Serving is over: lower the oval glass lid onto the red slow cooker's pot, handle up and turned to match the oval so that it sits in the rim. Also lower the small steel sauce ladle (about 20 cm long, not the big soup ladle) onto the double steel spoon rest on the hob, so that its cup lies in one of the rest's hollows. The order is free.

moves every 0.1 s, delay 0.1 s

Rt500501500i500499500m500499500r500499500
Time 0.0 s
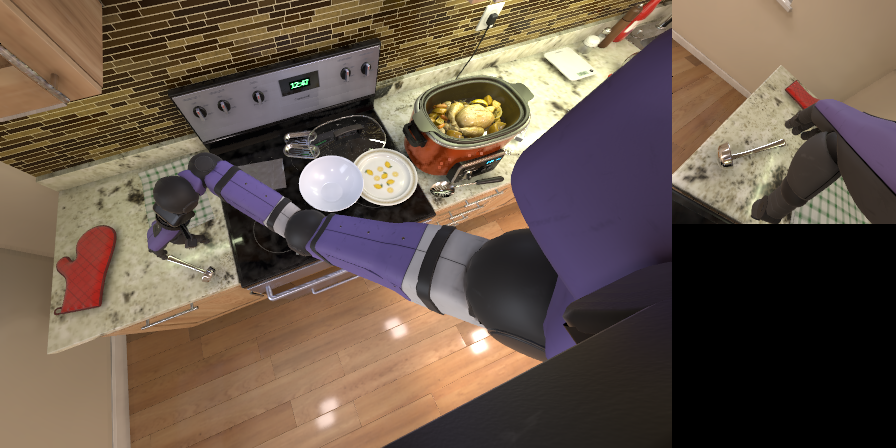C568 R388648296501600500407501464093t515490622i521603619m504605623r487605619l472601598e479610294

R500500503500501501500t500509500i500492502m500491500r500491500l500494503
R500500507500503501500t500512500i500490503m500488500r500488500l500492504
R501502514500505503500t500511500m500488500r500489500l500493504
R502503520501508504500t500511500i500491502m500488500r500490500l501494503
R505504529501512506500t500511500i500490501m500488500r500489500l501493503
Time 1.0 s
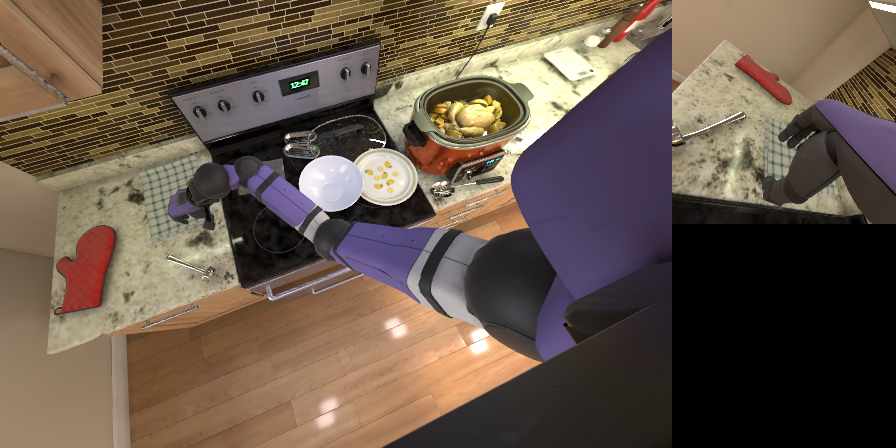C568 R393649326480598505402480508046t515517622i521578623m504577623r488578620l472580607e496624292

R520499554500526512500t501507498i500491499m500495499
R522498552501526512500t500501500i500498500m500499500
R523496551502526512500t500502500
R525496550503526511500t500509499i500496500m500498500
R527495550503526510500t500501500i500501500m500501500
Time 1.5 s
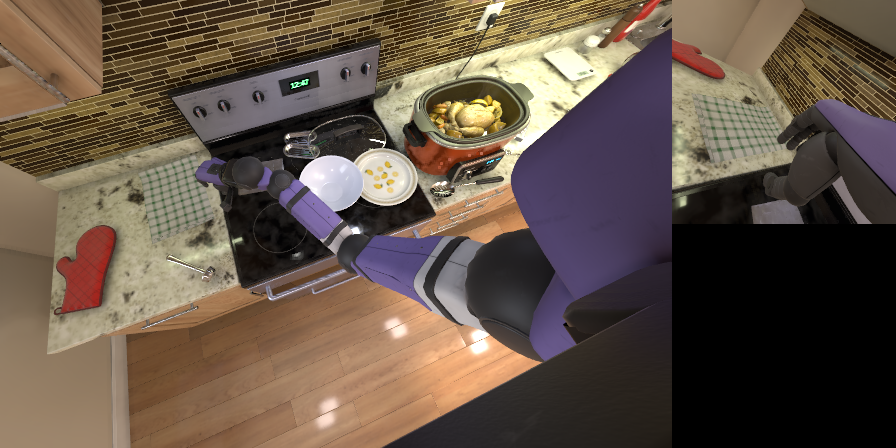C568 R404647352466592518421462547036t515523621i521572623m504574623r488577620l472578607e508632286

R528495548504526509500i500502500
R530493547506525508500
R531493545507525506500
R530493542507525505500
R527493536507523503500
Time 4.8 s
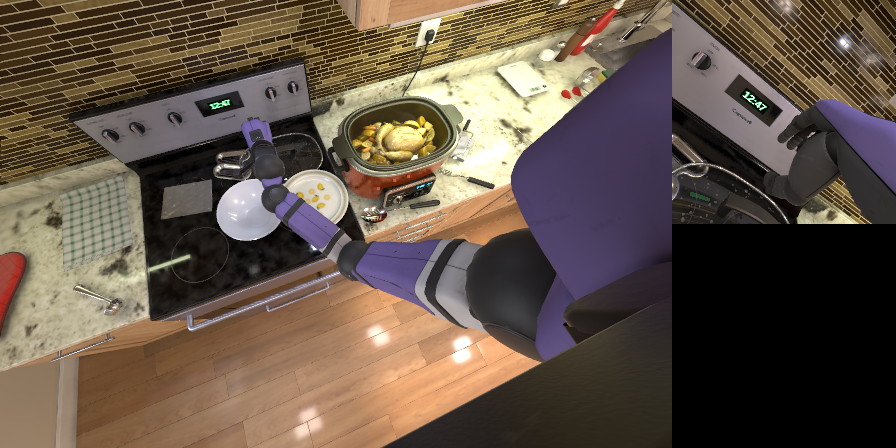C568 R429641386479582553469443576041t515520622i521576623m504576623r488577620l472578607e508633284

B485500500
hold
hold
hold
hold
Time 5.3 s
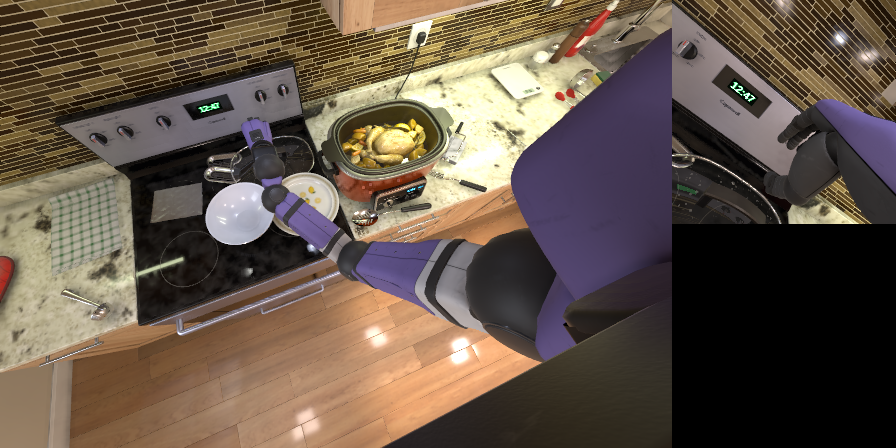C568 R428641385478582553469443576041t515520622i521576623m504576623r488577620l472578607e506633283

hold
hold
R500505500e500505500
R500513500e500514500
R500522500e500522500
R500526500e500524500
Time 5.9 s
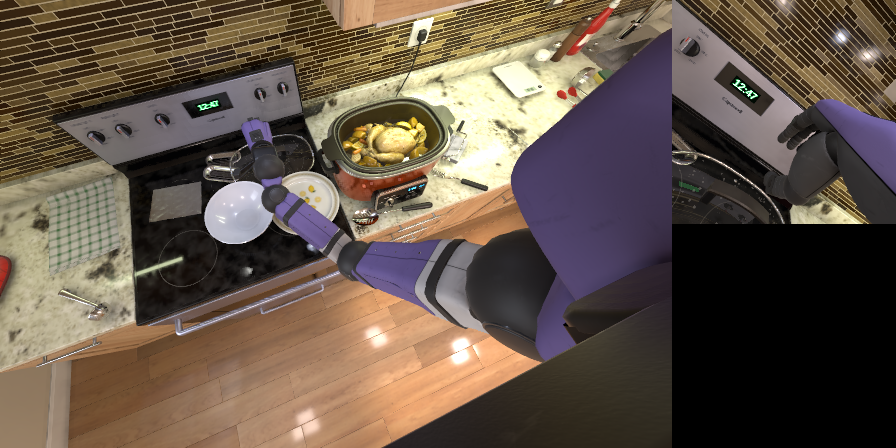C568 R429641385479582553469443576041t515520622i521576623m504576623r488577620l472578607e506633283

R500525500e501523500
R500520500e500522500
R500511500e499514500
hold
hold
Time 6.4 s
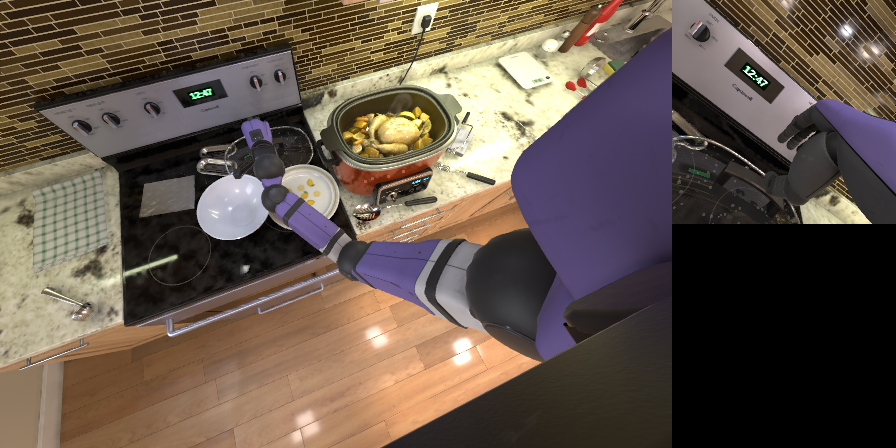C568 R428641386478582553469443576041t515520622i521576623m504576623r488577620l472578607e506633283

hold
hold
hold
R501505503
R502510507500500501500
R503518514500499502500
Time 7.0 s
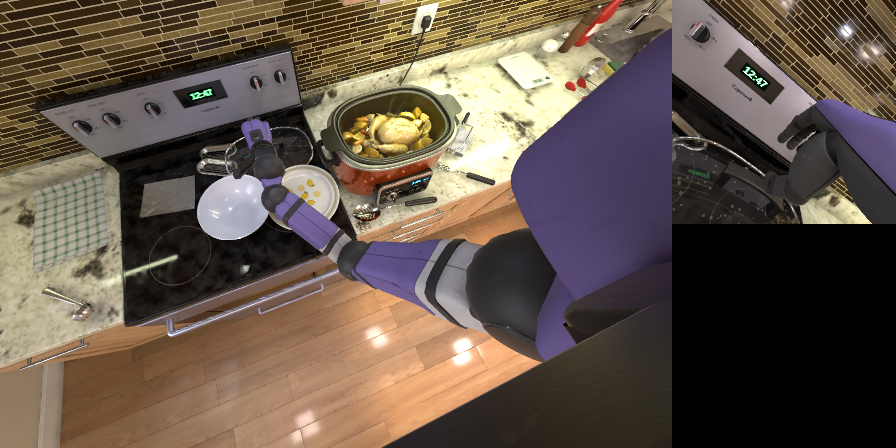C568 R429642386479582553469443576041t515520622i521576623m504576623r488577620l472578607e507633283

R503524520500499502500
R504528523501499502500
R503528522501499503500
R503525517
R501520513
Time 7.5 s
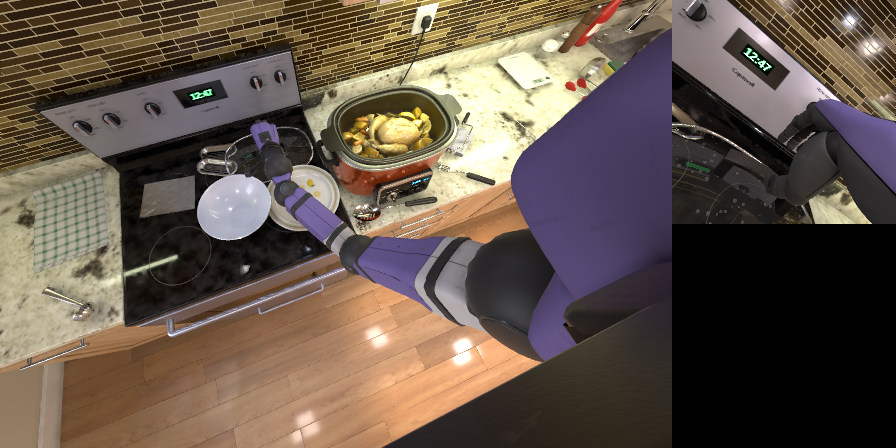C568 R430655396475581553470441575041t515520622i521576623m504576623r488577620l472578607e508632288

R498515509
R497513507
R497512505
R498512504
R499508504
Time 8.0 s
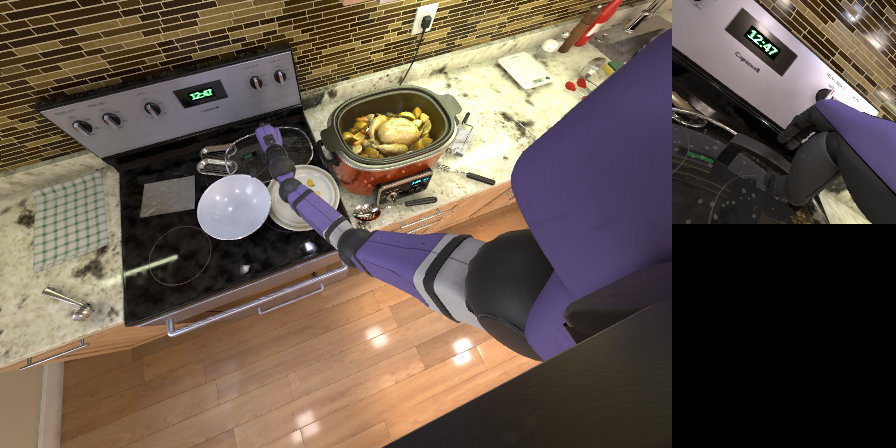C568 R429662400474581553470441575041t515520622i521576623m504576623r488577620l472578607e506630291

R499505503
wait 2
Rt499498501
Rt499497501
hold
Rt500504500i500495500m500495500r500494500l500495501
hold
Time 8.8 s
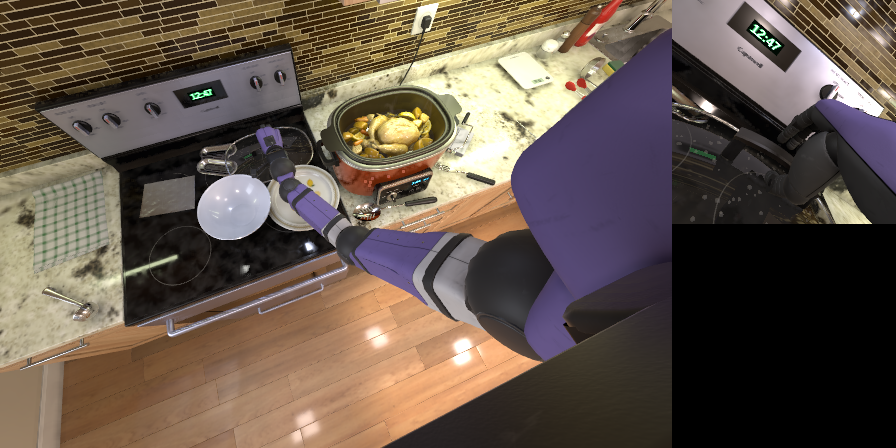C568 R429663401474581553470441575040t515521622i521576623m504576623r488577620l472578607e506629292

Rt500504500i500495500m500495500r500494499l500494500
Rt500503500i500495500m500495500r500493500l500496500
Rt500503500i500495500m500495500r500494500l500496500
Rt500504500i500495500m500495500r500495500l500493500
Rt500504500i500495500m500495500r500494500
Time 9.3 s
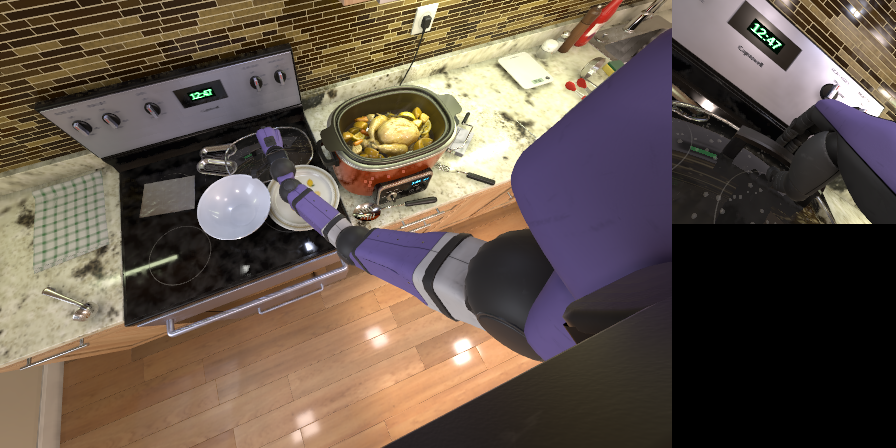C568 R429664401474581553470441575025t515527622i521567623m504567623r488566620l472570608e506629292

Rt500504500i500495499m500495500r500494500l500495500
Rt500504500i500495499m500495500r500494500l500495500
Rt500504500i500496499m500495500r500494500
Rt500504500i500499500m500495500r500494500l500495500
Rt500505500i500504501m500495500r500499500l500495500
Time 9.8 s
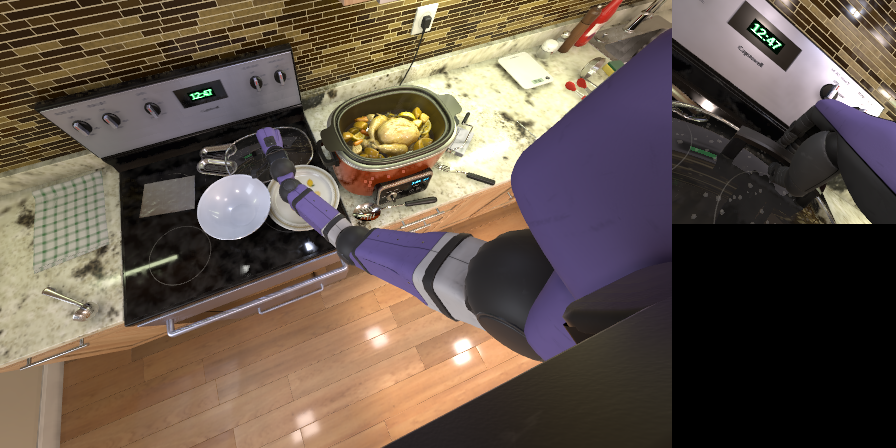C568 R429664401474581553470441575011t515533622i521560622m504559623r487557620l472560608e506629292

Rt500505500m500495500l500495499
Rt499500500m500495500l501495499
Rt500503499i500498500m500499499r500497499l501499500
Rt501509497i500494499m500498498
R500500500t502516494i499491498m500496497r500496499
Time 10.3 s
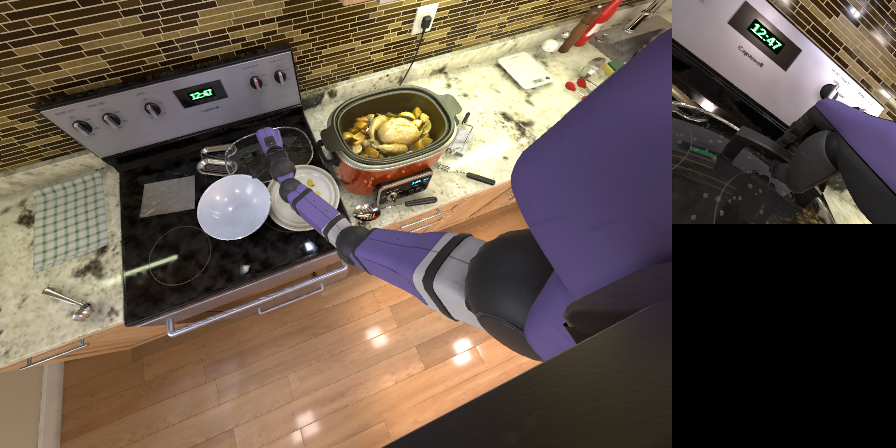C568 R429664401474581553470441575007t515537622i521562623m504556623r487558620l473555607e506629292

Rt501515494i499492498m500495498
Rt501514494i499492498m501493497r501495498l500499500
Rt501513495i500493498r501495498
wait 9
R500497500
R500495500501500501500
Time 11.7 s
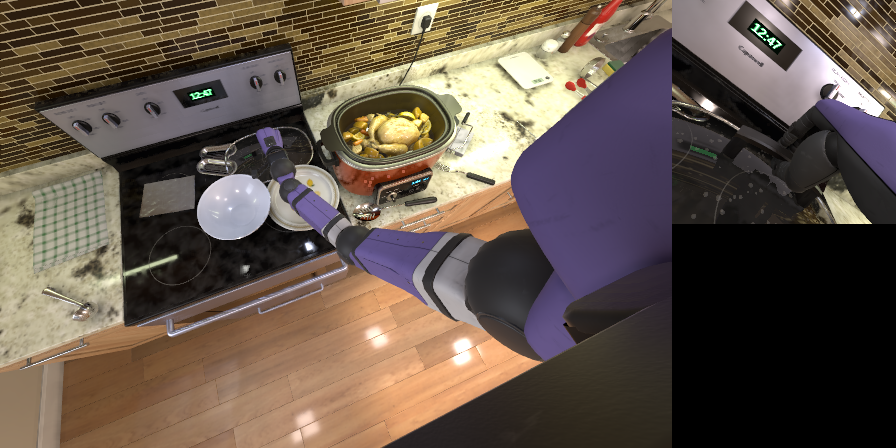C568 R429664401474581553470441575003t516539621i521559622m505555623r487557620l473555607e506629292

R500491501503500501500
R499486501504501501500
R498481502506501501500
R498477501507500502500
R500473500507500502500
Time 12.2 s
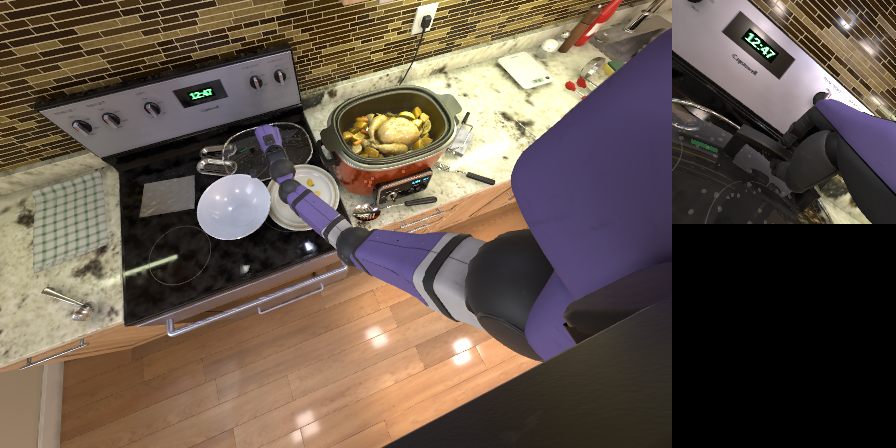C568 R429658401473575560471434570003t517538621i521559622m505554622r487555619l473555607e506630291

R501469500506500502500t499514495i500495499m500495498r500498499
R501465501505500501500
R504462501503500500500i500497499m500497499r501500500
R507457500502500500500
R511453499
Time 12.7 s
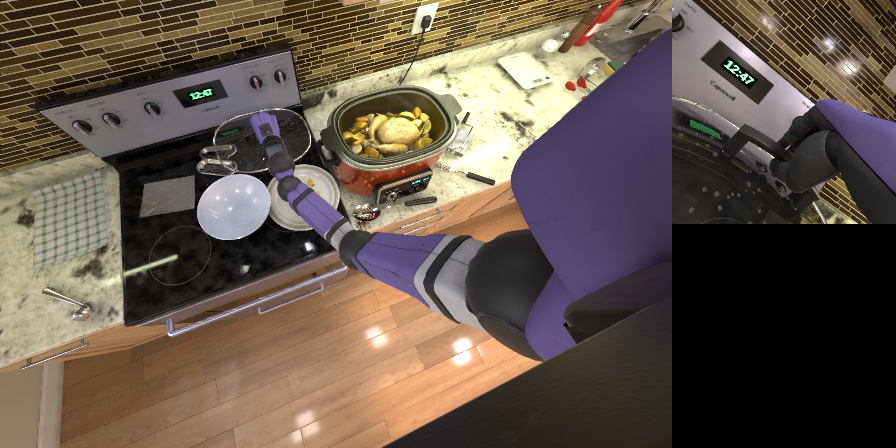C568 R430641401471570566472428564003t515538621i521559622m504555623r488557620l473555607e508631289

R513449500i500496499m500494497r500497499
R515445500
R517445499t502515494
R520446498
R523449499
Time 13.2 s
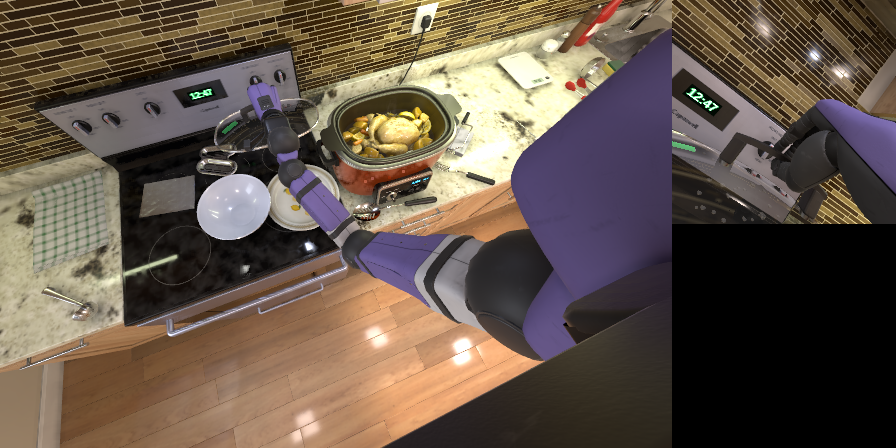C568 R439614401471569566473428564003t515538621i521558622m504554623r488554619l473555607e509631290

R529456499500499500500
R534465497
R543477497
R548486496
R554494496
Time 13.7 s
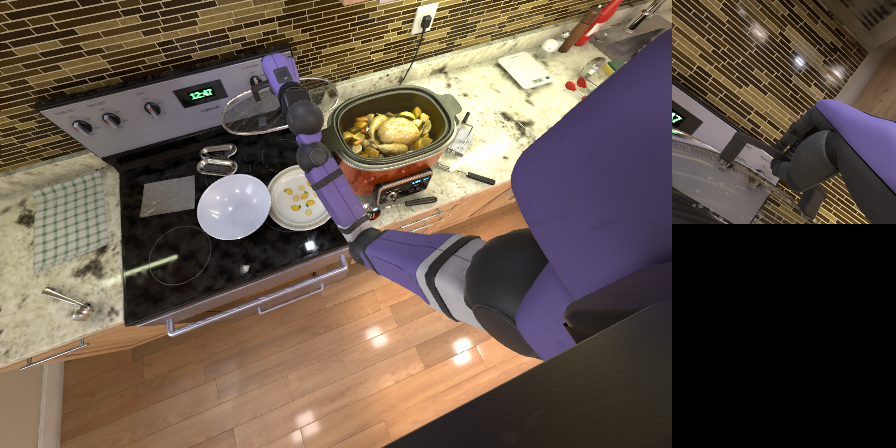C568 R457601399471569566472428563003t515538621i521558622m504554623r488554619l473555607e516633291

R556497496
R558498497500499500500
R558498497
R558499496
R557499496499499500500
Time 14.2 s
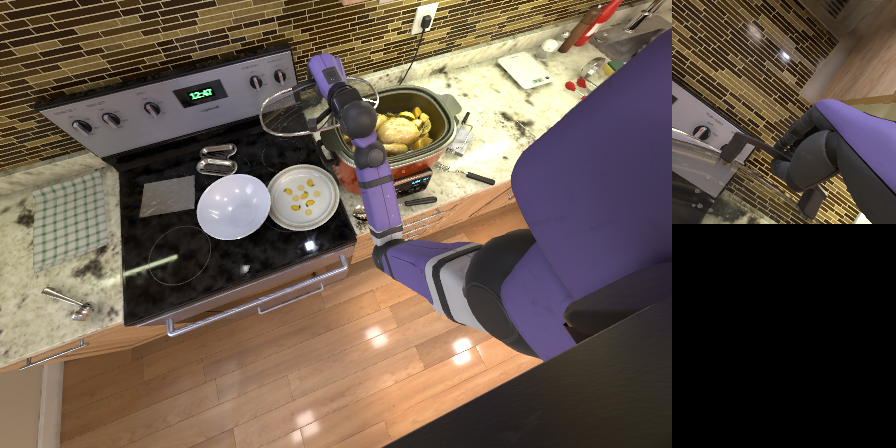C568 R485601397470569566472428563003t515538621i521558622m504554623r488554619l473555607e532638287

R557499496
R558499496
R557500496499499500500
R556500496
R552500497
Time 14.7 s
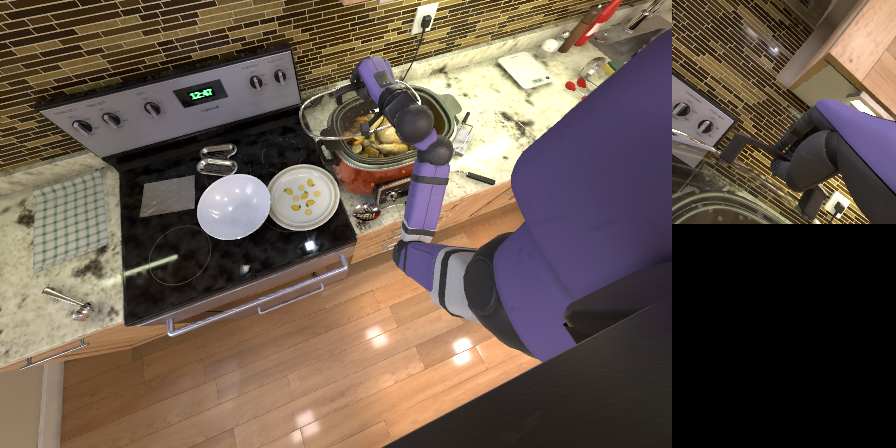C568 R514601394470569566471428563003t515538621i521558622m504554623r488554619l473555607e545637288

R547501497
R541502498
R535503498
R528503499
R522502500t501513495
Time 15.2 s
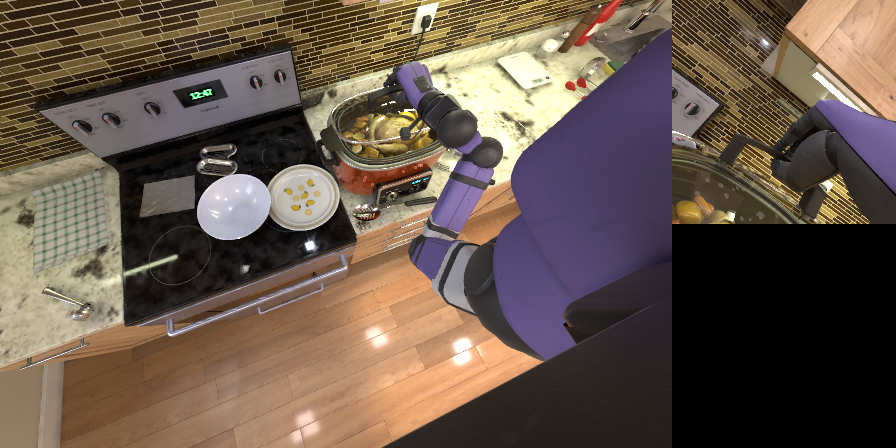C568 R534604393469569565471428563003t515538621i521558622m504554623r488554619l473555607e554636289

R515501499
R510500499
R505500500
hold
hold
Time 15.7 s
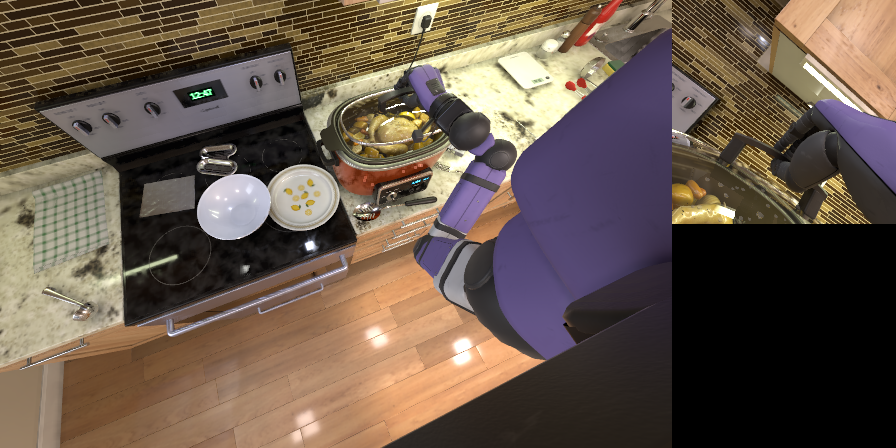C568 R538604392469569565471428563003t515538621i521558622m504554623r488554619l473555607e556636289

R501498500499500499500
hold
hold
R499500501500499501500
R498501503501498502500
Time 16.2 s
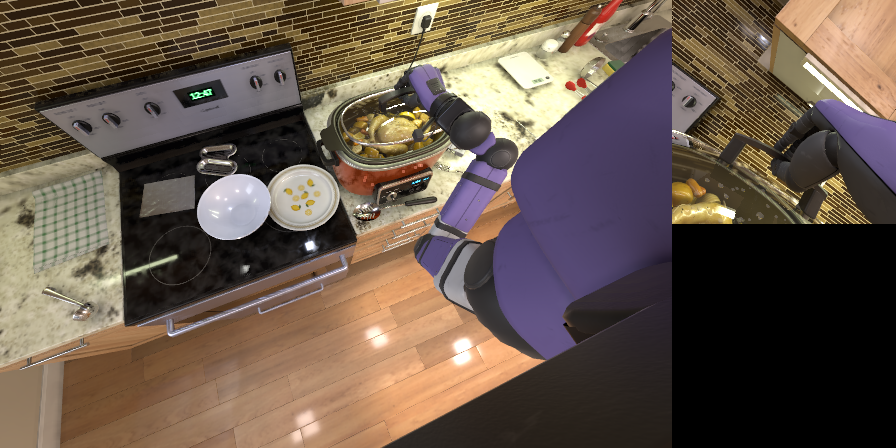C568 R538605393469570565471428563003t515538621i521558622m504554623r488554619l473555607e556636289

R497503506502497503500
R497505507503496504500
R498508507503497503500
R499509504502498502500
R499508502501499501500
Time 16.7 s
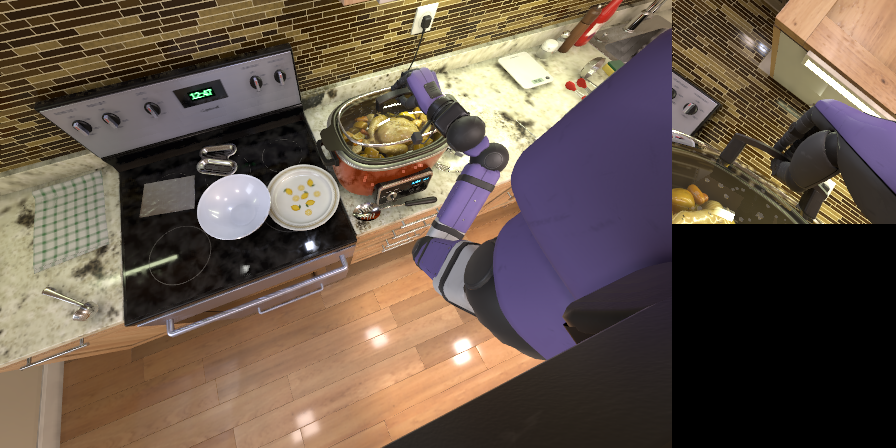C568 R537608395462565566472424558003t515538621i521558622m504554623r488554619l473555607e555637287

R500509501
R501509499
R502508498500500500500
R502506497
R502507498
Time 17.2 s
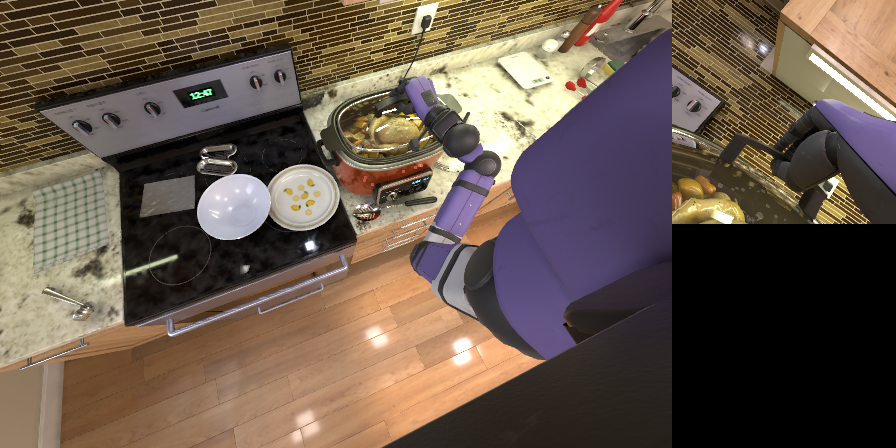C568 R537613395462564566472423558003t515538621i521558622m504554623r488554619l473555607e554638284

R502507497
R502507497t502513495m500494497r500498499
R501505498
R501503499
hold
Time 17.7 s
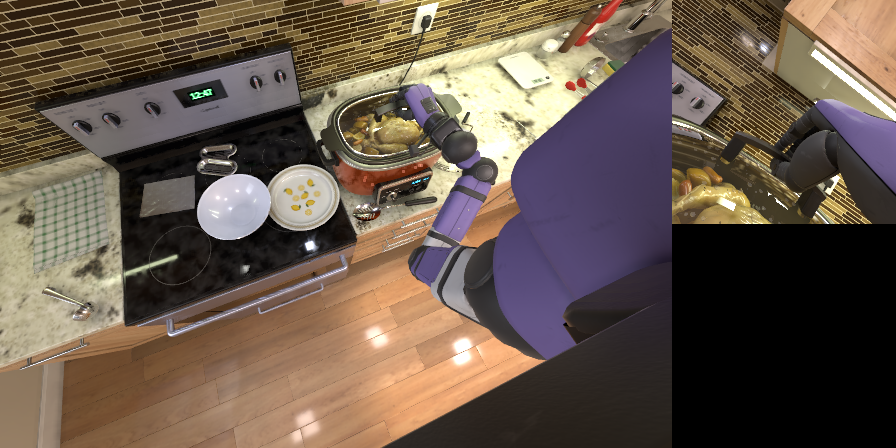C568 R537616394462564567472423558003t516538621i521559622m504553622r488554618l473555607e553639282

hold
R500499500
hold
Rt500513496
R500500500t500507498i500498500m500498499r500499500
Rt500501500i500499500m500501500r500501500
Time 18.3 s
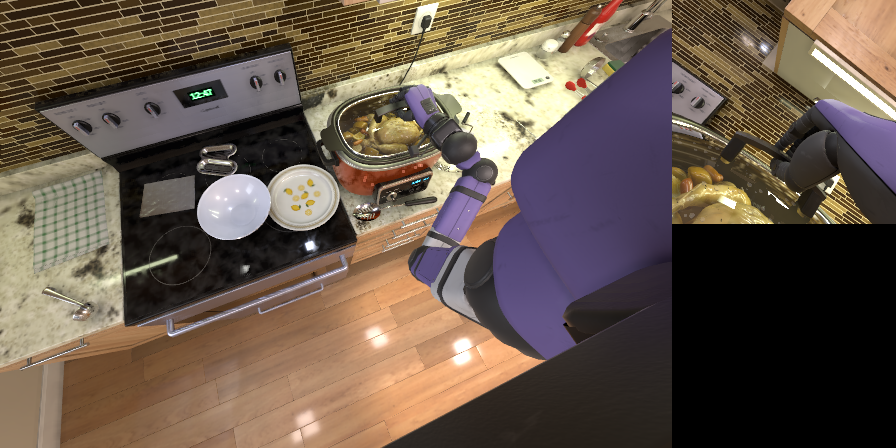C568 R538617394462564567472423558004t516537622i521559622m503554622r488554619l473555607e553639281

Rt500499500i500501500m500502500r500502500l500502500
Rt500498499i500503500m500503500r500503500l500503500
Rt500498499i500507501m500504500r500504500l500505501
R500500500500500500500t500493499i500509500m500512500r500508500l500508501
Rt500482500i500517500m500518500r500518501l500519500
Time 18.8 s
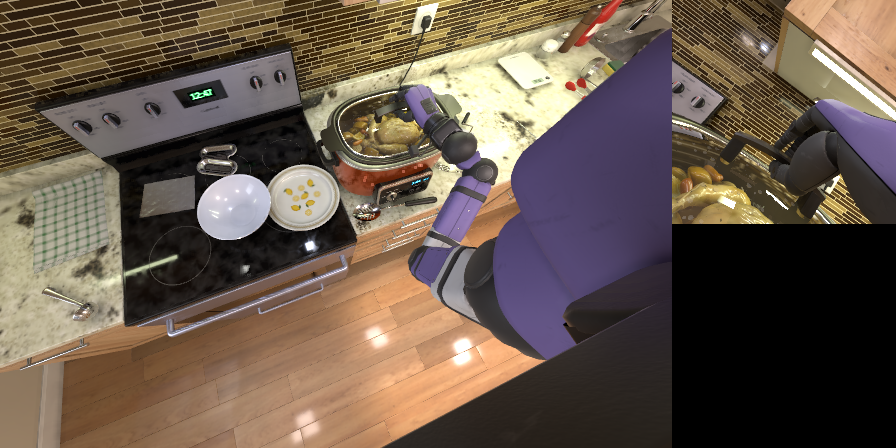C568 R538617394462564566472423558015t516533621i521566623m503560623r488559619l473560608e553639281

Rt499485501i500513500m500516500l500514500
Ri500507500m501511500r500511500l500514499
Rr500506500
Rt499496500
R500500500
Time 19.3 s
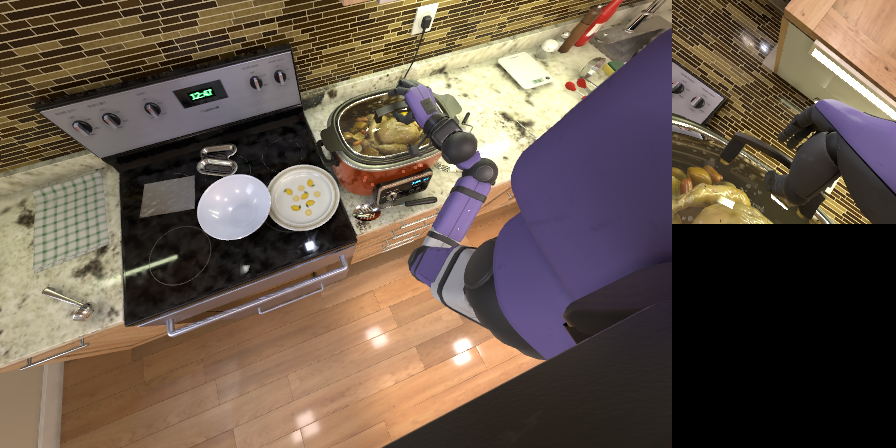C568 R538616394462564566472423558042t515520621i521577623m504578623r488577620l473580607e553639281

Rt499495500
R500499499t499495501
Rt499495501
R501499499t499495501
hold
R501500499t500495501
R500500499
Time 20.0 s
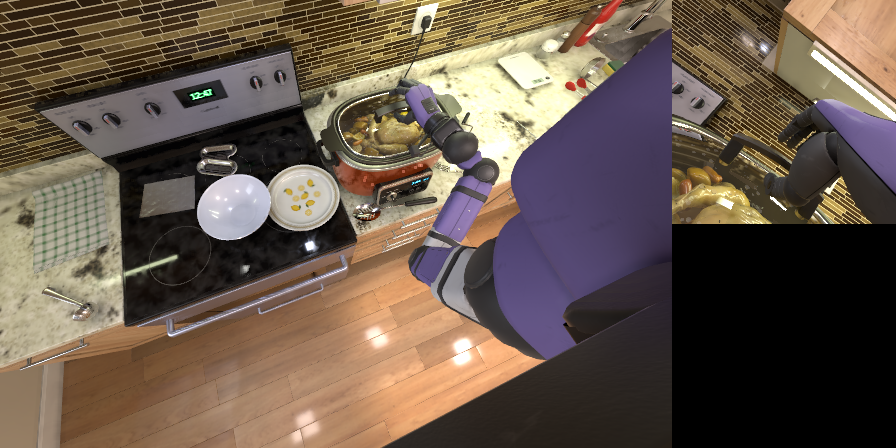C568 R538616393462564566472423558045t515518622i521577623m504578623r488578620l473580607e553639281

R500499499
R501499499
R501499499
R502499497
R503498494t499497500
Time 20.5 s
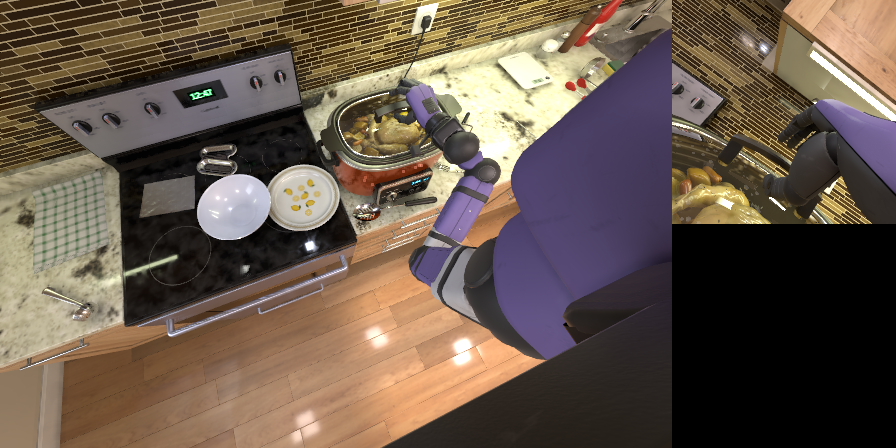C568 R538615392462564566472423558047t515515623i521577623m504578623r488578620l473580607e553639281

R506497490
R507496487t500501499
R508494485t500503499
R508489485500500499500
R508482486t500502500
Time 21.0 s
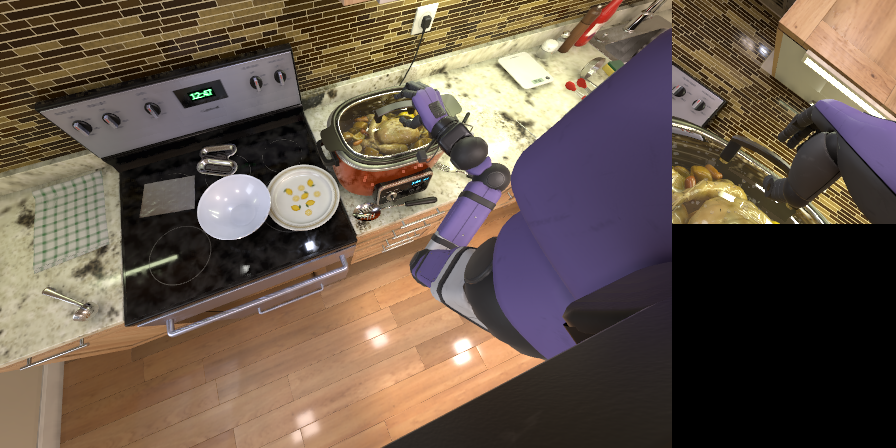C568 R541613386462564567472423558046t515516622i521577623m504578623r488578620l473580607e554639279

R507475488500500498500
R505475490500500497500
R503479494
R501488497
R501495499
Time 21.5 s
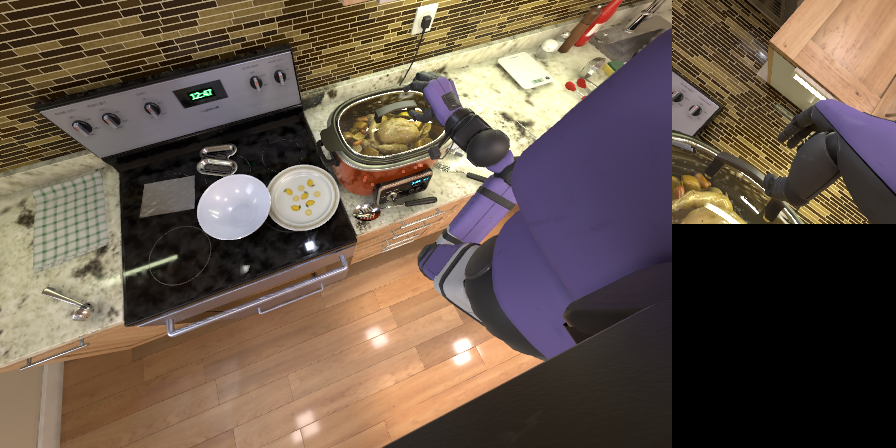C568 R544603382464565567469424558045t515517622i521577623m504578623r488578620l473580607e559637283

hold
hold
hold
B501500500
B503500500
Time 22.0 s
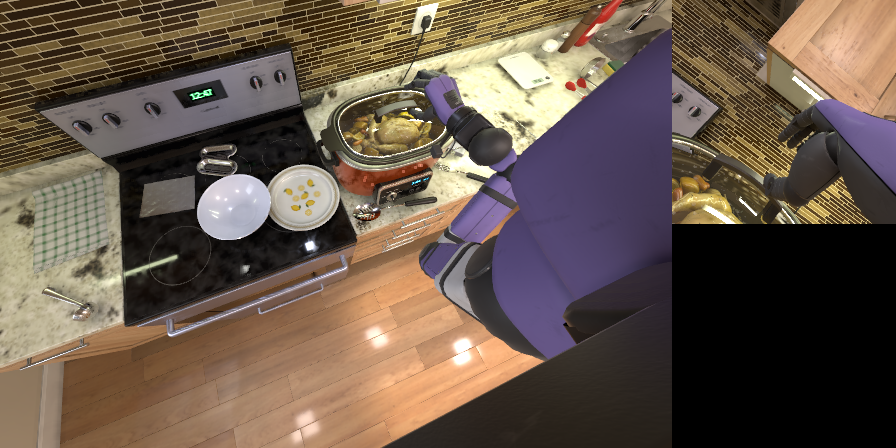C568 R544602382464565567469424558045t515517622i521577623m504578623r488578620l473580607e559637283

B506500500
B510500500
B515500500
B520500500
B524500500
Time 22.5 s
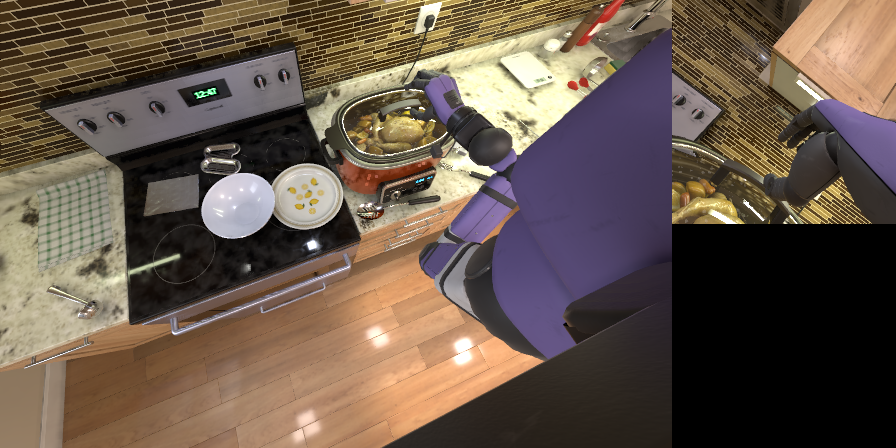C568 R544602382464565567469424558045t515517622i521577623m504578623r488578620l473580607e559637283

B528499501
B533499501
B537500501
B541500500
B545499500
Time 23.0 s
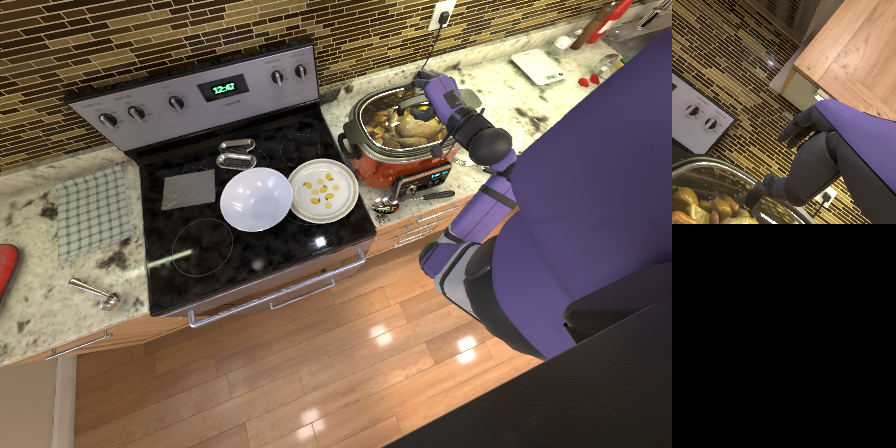C568 R544602382464565567469424558045t515517622i521577623m504578623r488578620l473580607e559637283

B549499500
B552499501
B555499501
B559499501
R500500499 B562499500
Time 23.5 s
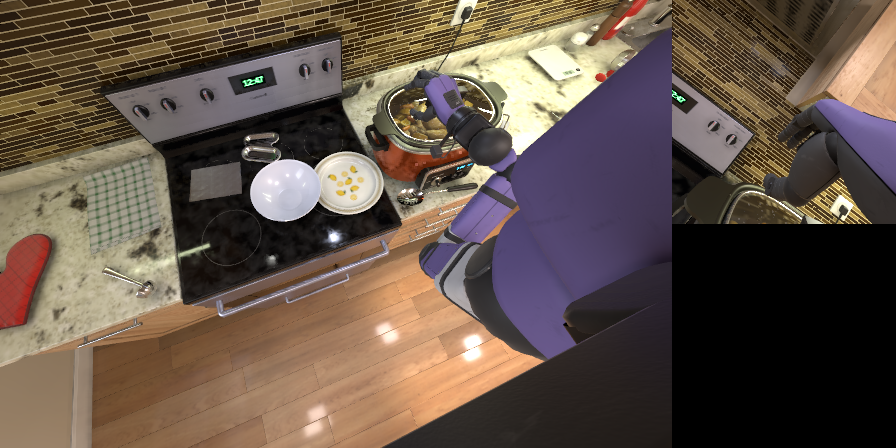C568 R544602382464565567469424558045t515517622i521577623m504578623r488578620l473580607e559637283

B565499500
B568499501
B570499501
B573498501
B575498501
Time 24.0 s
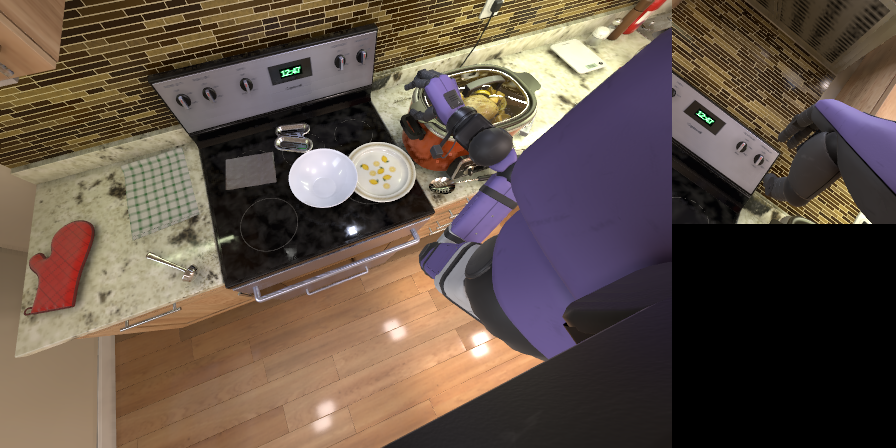C568 R544602382464565567469424558045t515517622i521577623m504578623r488578620l473580607e559637283

B577499501
B578499501
B579498501
B580498501
B582498501
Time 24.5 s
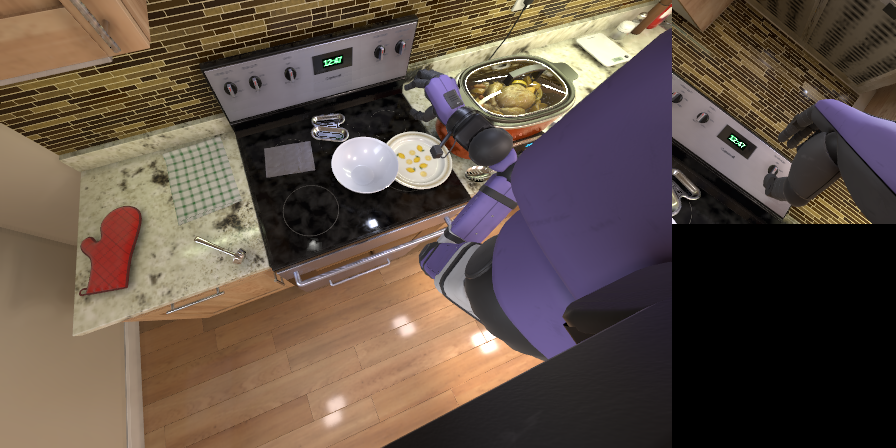C568 R544602382464565567469424558045t515517622i521577623m504578623r488578620l473580607e559637283

B582498501
B583498501
B583498501
B583498501
B582498501
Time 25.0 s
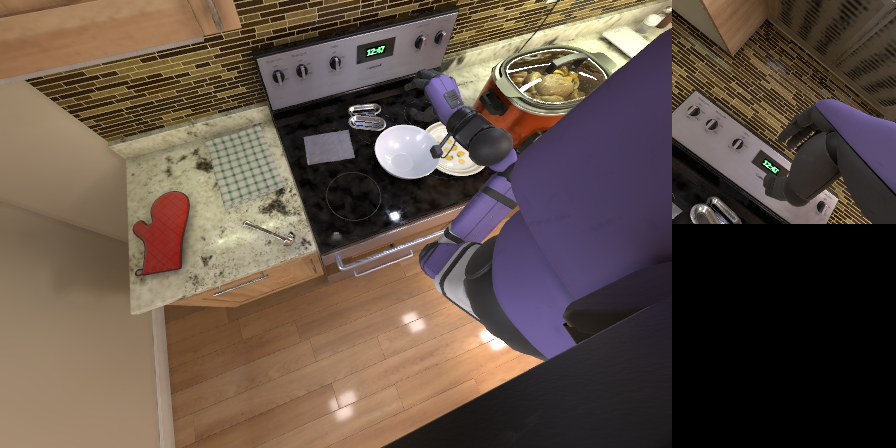C568 R544602382464565567469424558045t515517622i521577623m504578623r488578620l473580607e559637283

R500500500 B581498501
B581498501
B580498500
B578497500
B576497501
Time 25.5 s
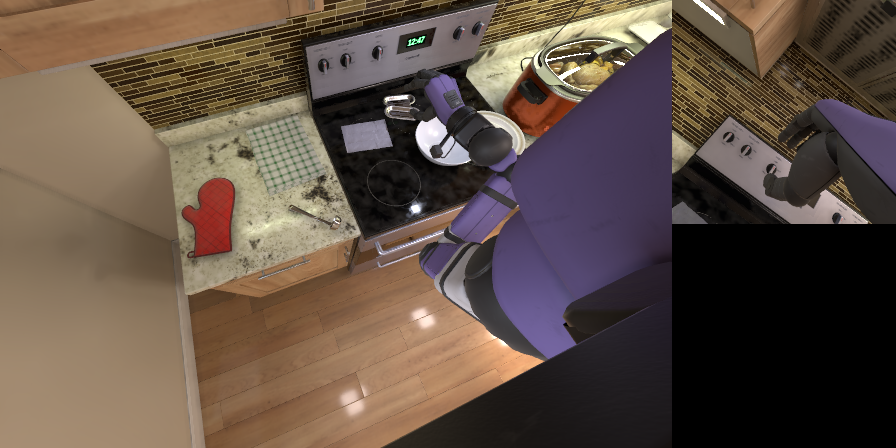C568 R544602382464565567469424558045t515517622i521577623m504578623r488578620l473580607e563637285

B574498501
B573498501
B571498501
B568498501
B565498501
